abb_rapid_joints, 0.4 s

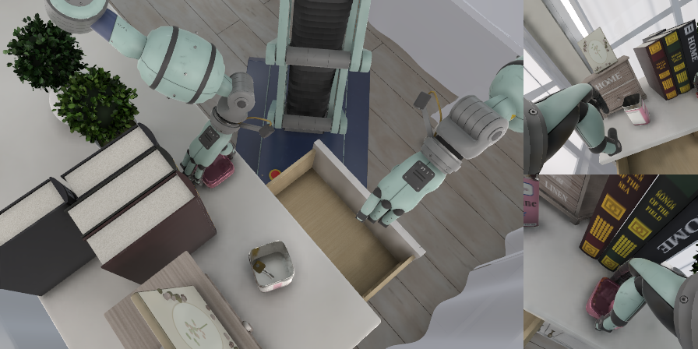R joints 95 37 -126 120 -132 86 -41, 477 -214 199, -1 0 -100, 71 -70 -1, 76, tips 15 2 124, 21 93 126, 4 93 125, -12 92 122. L joints 85 51 -87 109 65 -35 32, 596 98 384, 20 -29 -94, -74 58 -34, 19, tips 17 -23 106, 17 -71 108, 6 -44 74, -10 -40 66. Torso joints 367. Camera 826 -50 1113, -35 -6 -94, -11 99 -2
T_ROB_R: MoveAbsJ [94.7,37.0,-126.1,119.9,-132.2,86.0,-41.0], vmax, fine, tool0;
T_ROB_R: g_MoveTo 76.4;
T_ROB_R: Set_thumb [15.3,1.5,124.4];
T_ROB_R: Set_index [21.1,92.6,125.6];
T_ROB_R: Set_middle [3.8,93.1,125.3];
T_ROB_R: Set_ring [-12.3,92.2,121.7];
T_ROB_L: MoveAbsJ [84.7,50.9,-87.4,108.8,64.7,-35.0,31.8], vmax, fine, tool0;
T_ROB_L: g_MoveTo 19.0;
T_ROB_L: Set_thumb [16.7,-23.2,106.3];
T_ROB_L: Set_index [16.9,-70.9,107.9];
T_ROB_L: Set_middle [6.5,-43.6,73.9];
T_ROB_L: Set_ring [-9.8,-40.5,66.2];
Set_torso [366.8];

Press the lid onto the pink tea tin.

T_ROB_R: MoveAbsJ [100.3,36.9,-123.7,122.1,-129.5,84.5,-49.8], vmax, fine, tool0;
T_ROB_R: g_MoveTo 61.0;
T_ROB_R: Set_thumb [15.3,31.5,122.4];
T_ROB_R: Set_index [21.2,76.2,125.6];
T_ROB_R: Set_middle [3.8,84.1,124.3];
T_ROB_R: Set_ring [-12.6,88.9,121.8];
T_ROB_L: MoveAbsJ [84.7,50.9,-87.4,108.8,64.8,-35.0,31.8], vmax, fine, tool0;
T_ROB_L: g_MoveTo 18.9;
T_ROB_L: Set_thumb [16.7,-23.3,106.3];
T_ROB_L: Set_index [16.5,-71.5,108.1];
T_ROB_L: Set_middle [6.5,-43.6,74.0];
T_ROB_L: Set_ring [-9.8,-40.6,66.6];
